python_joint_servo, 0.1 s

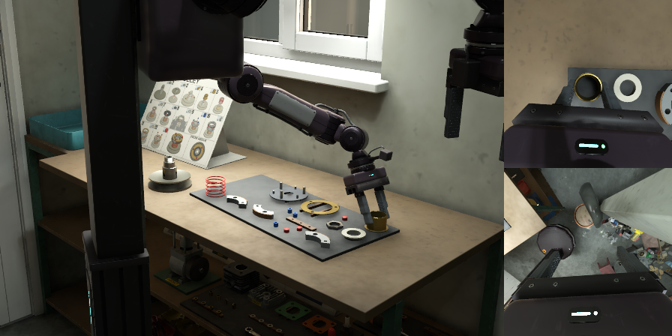R joints 147 4 125 116 31 36 148, 343 -496 1226, 0 0 -100, 0 -100 0, 110. L joints 29 3 2 36 -47 -48 -38, 561 118 839, 13 -45 -89, -96 -27 0, 49. Torso joints 940. Base. Camera -236 -1201 1466, 31 90 -31, 94 -33 0
right.servo_j([2.563, 0.072, 2.177, 2.031, 0.541, 0.628, 2.585])
right.gripper.move(0.110)
left.servo_j([0.501, 0.058, 0.038, 0.634, -0.814, -0.842, -0.658])
left.gripper.move(0.049)
torso.move(0.940)
base.move(0.000, 0.000, 0.000)

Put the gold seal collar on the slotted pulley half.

left.servo_j([0.475, 0.058, 0.051, 0.715, -0.863, -0.885, -0.604])
left.gripper.move(0.039)
